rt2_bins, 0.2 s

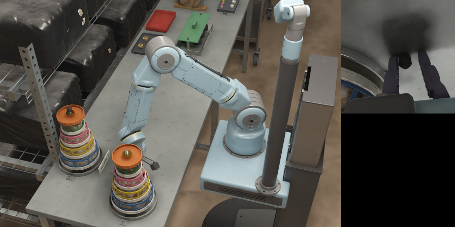R 429 228 15, 0 0 -100, -1 -100 0, 28. Base. Camera -85 1289 1382, 24 -70 -68, -95 -30 -3

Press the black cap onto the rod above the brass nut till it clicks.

0 128 128 128 128 128 128 253 128 128 128
